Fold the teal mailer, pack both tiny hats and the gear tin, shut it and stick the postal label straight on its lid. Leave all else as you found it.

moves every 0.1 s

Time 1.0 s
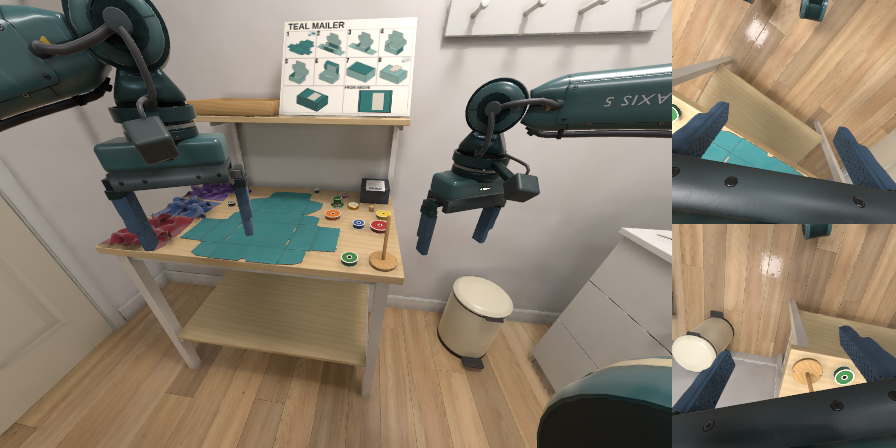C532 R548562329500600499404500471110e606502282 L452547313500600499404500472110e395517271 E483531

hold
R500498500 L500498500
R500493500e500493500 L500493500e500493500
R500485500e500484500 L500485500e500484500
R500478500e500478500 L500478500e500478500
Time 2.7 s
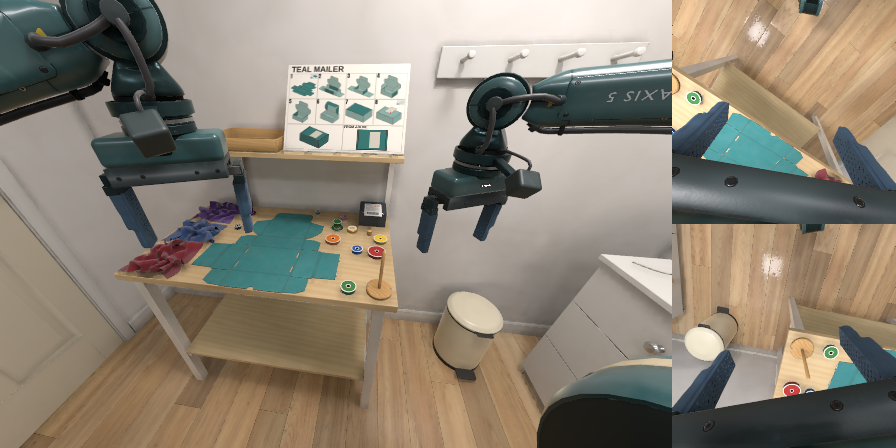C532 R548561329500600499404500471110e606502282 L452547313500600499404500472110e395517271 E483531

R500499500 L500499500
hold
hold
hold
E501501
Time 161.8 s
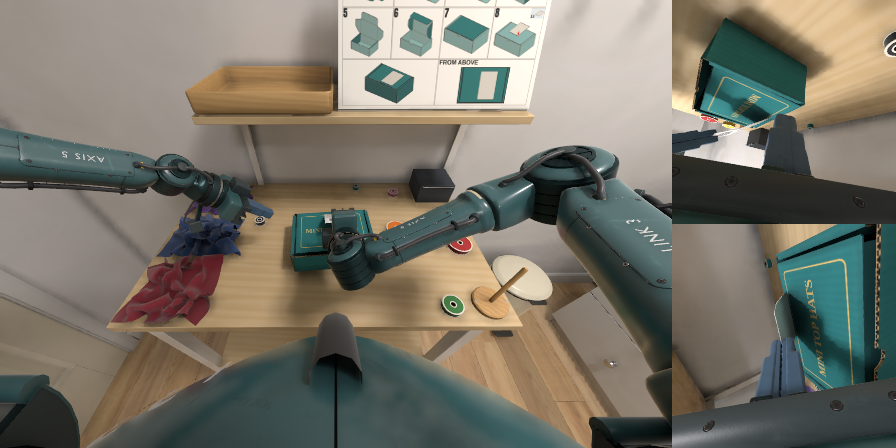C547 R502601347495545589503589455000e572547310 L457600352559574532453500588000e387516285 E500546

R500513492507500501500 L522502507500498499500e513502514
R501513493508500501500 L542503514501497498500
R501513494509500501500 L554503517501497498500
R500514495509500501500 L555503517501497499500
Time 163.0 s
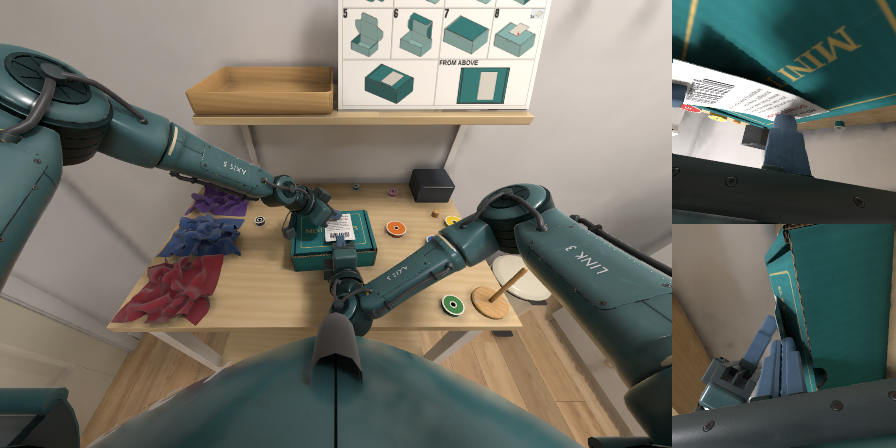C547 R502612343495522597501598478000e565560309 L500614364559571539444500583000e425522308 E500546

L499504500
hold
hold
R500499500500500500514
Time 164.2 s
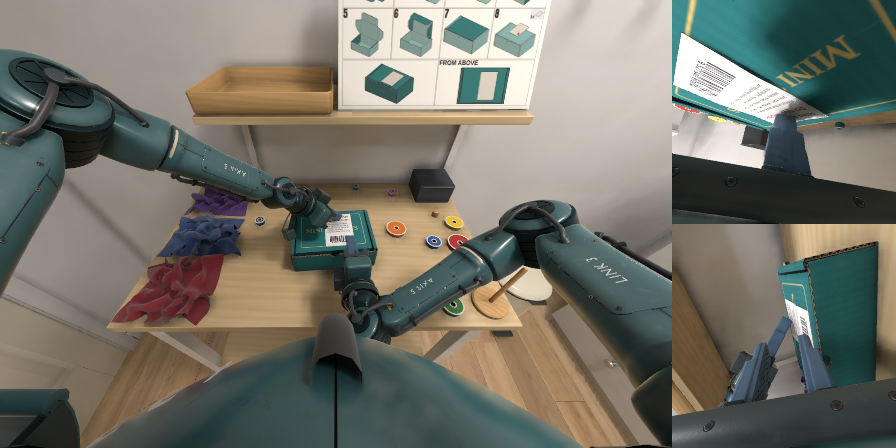C547 R510605333495523597502597477035e578565304 L500614364559571540444500583000e425523309 E500546

R554483500500500500500e565491473 L500485497
R556486504e563481470 L501486482
R552487504e555476469 L502496469
R533492503e533483479 L502507475
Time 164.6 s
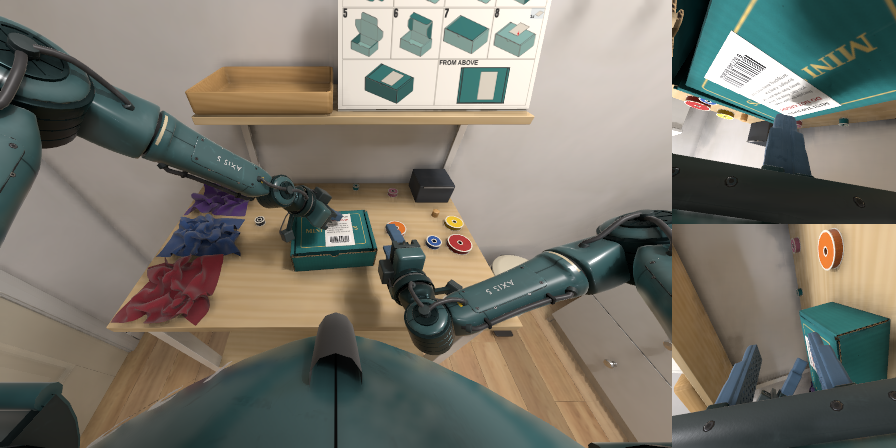C547 R532599334494523597502597477050e603558293 L500610357558571540444500583000e426516307 E500546

R513497501e512492492 L501513491
Re501498500 L500515500
L500509501
L500495499
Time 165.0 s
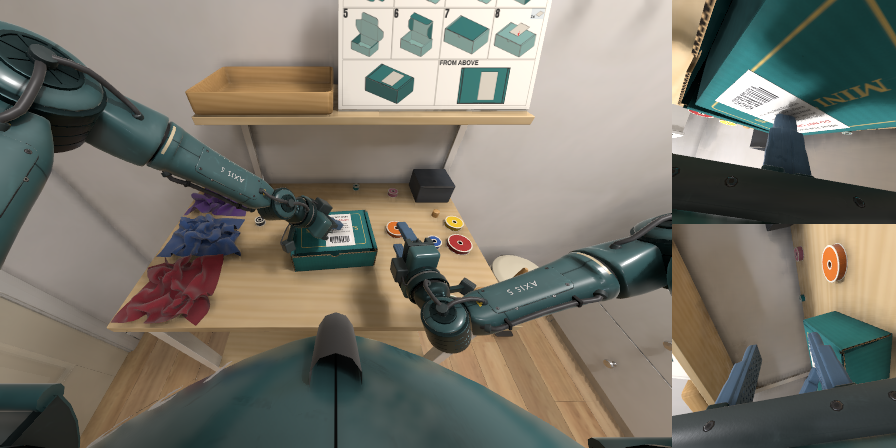C547 R535598334494522597501597478050e606556291 L501615355559571540444500583000e427518308 E500546

L500485495500500500500
L501486482e498484494
L503496468e498491496
L502508474e498501500
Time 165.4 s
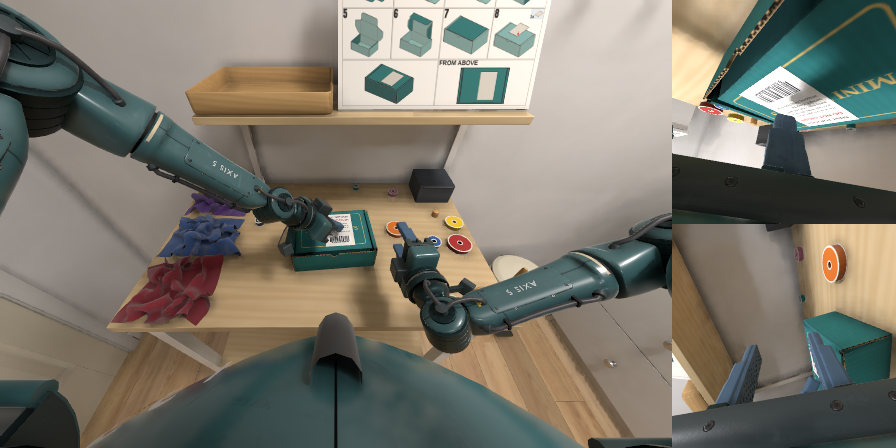C547 R535598334494522597501597478050e606556291 L501611348558571540444500583000e426513306 E500546

L501513490e498509503
R500500501 L500514500e500512504
L500510501
hold
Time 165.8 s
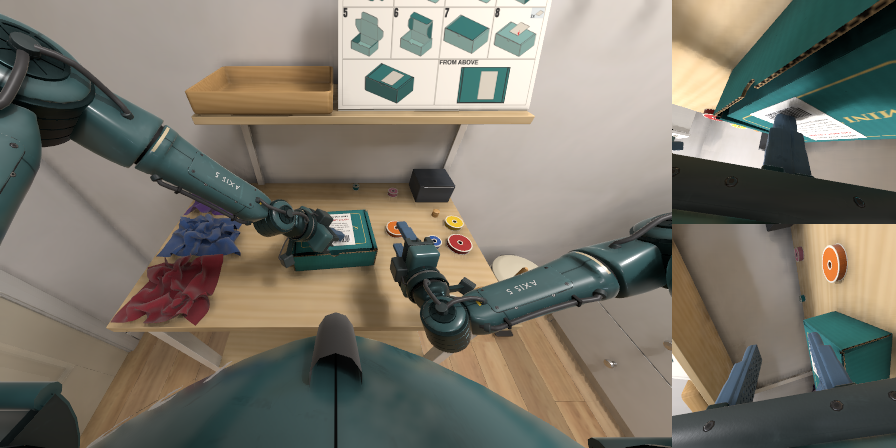C547 R535598334495522597501597478050e606556291 L501615345559570540444500583000e426516307 E500546

R500500500
hold
hold
L500494499
L500486499
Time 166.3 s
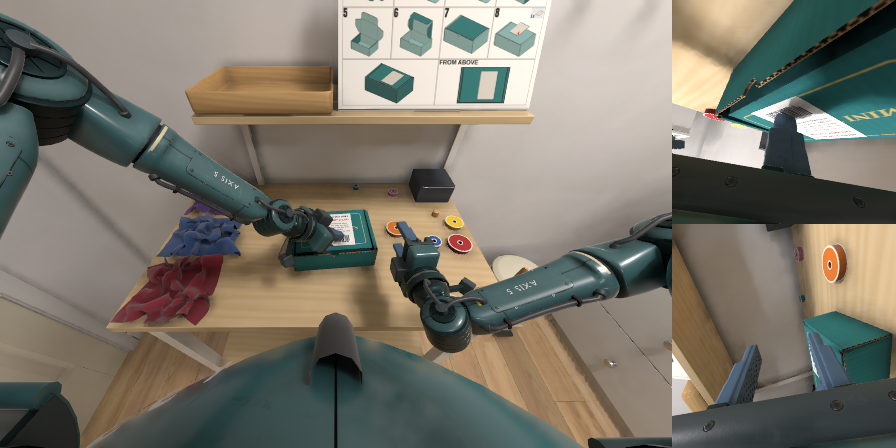C547 R535598334495522597501597478050e606556290 L501613345559571540444500583000e426516306 E500546

L500486501e495491496
Le490502499
Le489510501
L500500500e487509500
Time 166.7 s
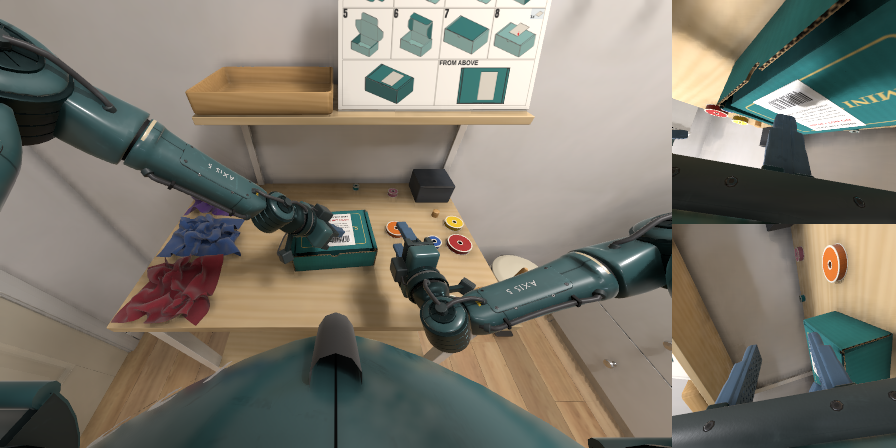C547 R535598334495522597501597478050e606556291 L501611345558571540444500583000e423515306 E500546

Le488510500
Le488510500
Le488511500
Le489513500
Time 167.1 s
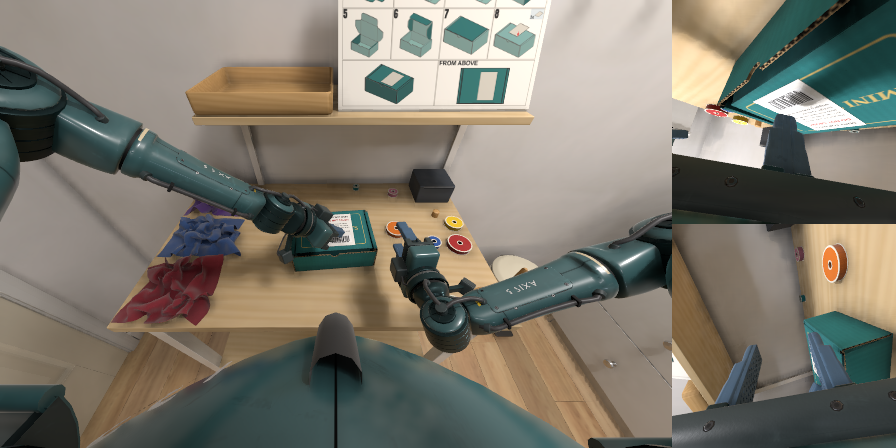C547 R535598334495522597501597478050e606556291 L501611345559571540444500583000e418519306 E500546

Le487513499
Le487515499
Le487517499
Le486518498
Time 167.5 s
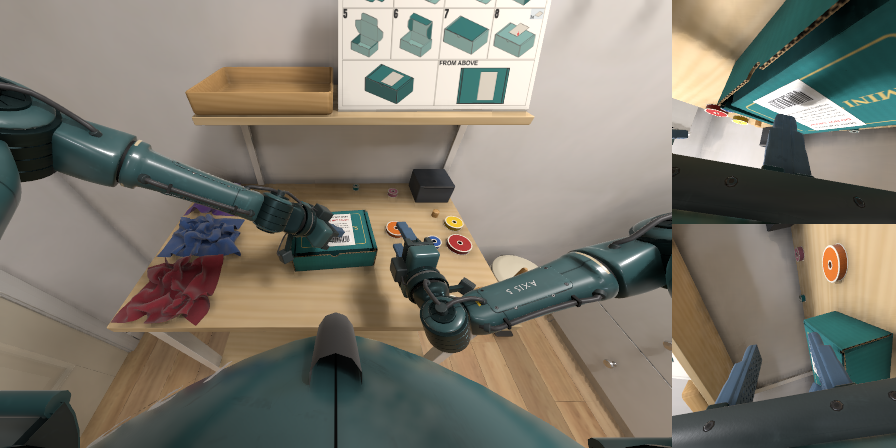C547 R535598334495522597501597478050e606556291 L501611345559571540444500583000e413525305 E500546

Le484521497
Le486522497
Le485525496
Le485528495
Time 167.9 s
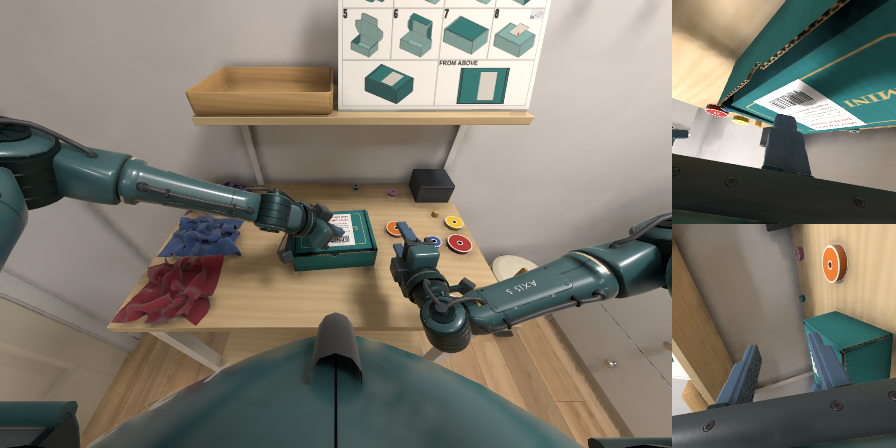C547 R535598334495522597501597478050e606556291 L501611345559571539444500583000e407534304 E500546

L499501501e485533493
Le486533492
Le490534492
Le492534491
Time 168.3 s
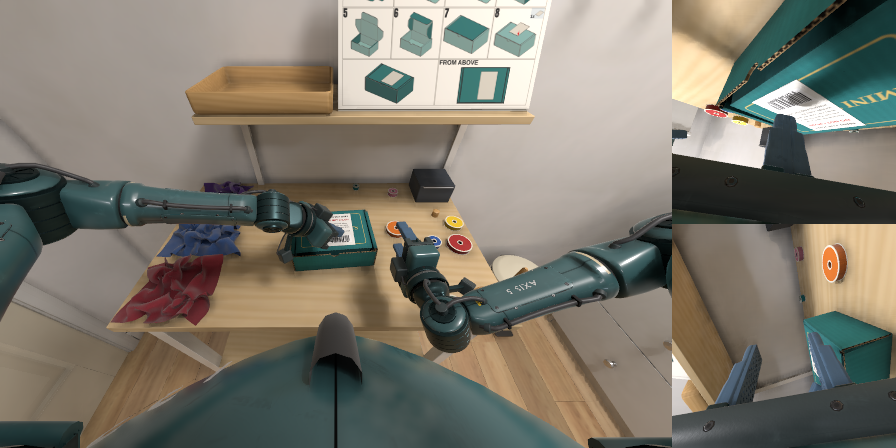C547 R535598334494522597501597478050e606556291 L501611345559571539444500583000e402547301 E500546

L500500499500499500500e493537489
Le497537489
L500501500e498536488
Le500536487
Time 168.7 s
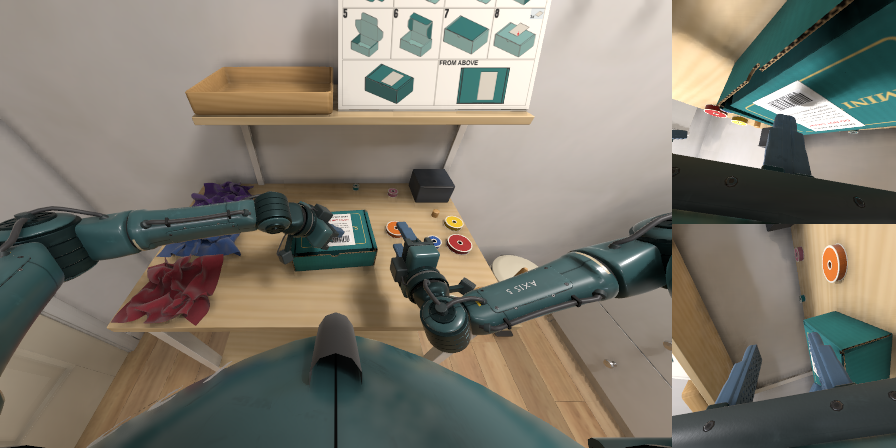C547 R535598334494522597501597478050e606556291 L501611345558571540444500583000e400562297 E500546

L493496502500500500540e497528486
L480484504500500500540e486506487
L466477508500500500540
L457481514500500500538
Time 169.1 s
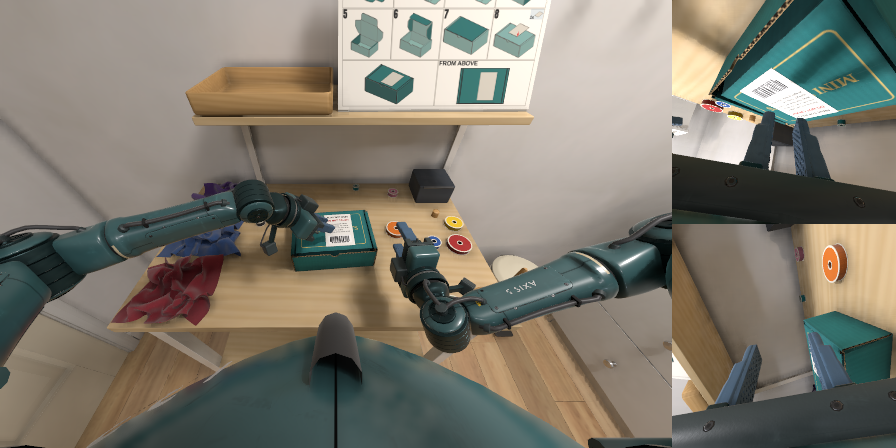C547 R535598334494522597501597478050e606556291 L491604348558571540444500583025e395567291 E500546

L453490518
L451494521
L451495521
L451494520
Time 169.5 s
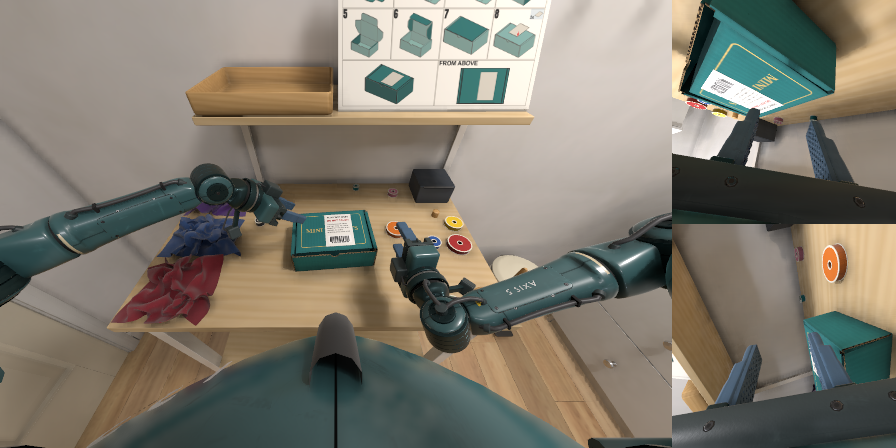C547 R535598334494522597501597478050e606556291 L471602356558571539444500583050e385561284 E500546

L452494520
L452495520
L459496517
L477498509500500500500
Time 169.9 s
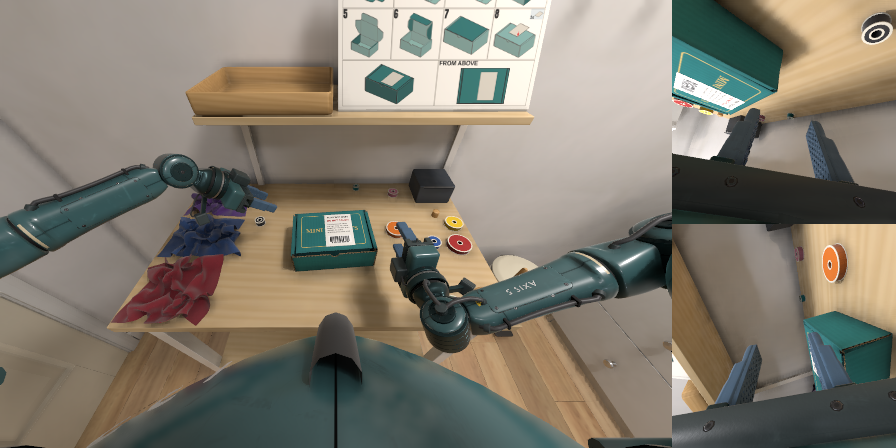C547 R535598334494522597501597478050e606556291 L453600364559571540444500583050e380559279 E500546

L493500503
L500501500
hold
hold
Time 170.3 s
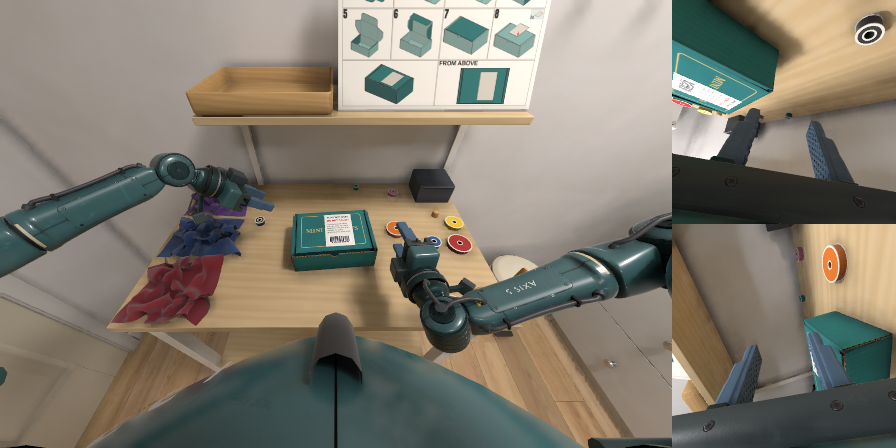C547 R535598334495522597501597478050e606556291 L453600364559571540444500583050e380559279 E500546

hold
hold
hold
hold
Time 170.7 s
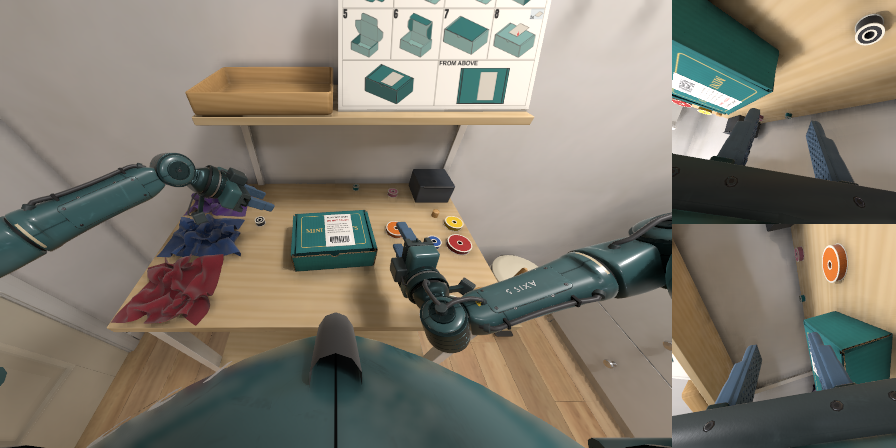C547 R535598334495522597501597478050e606556291 L453600364559571540444500583050e380559279 E500546

done
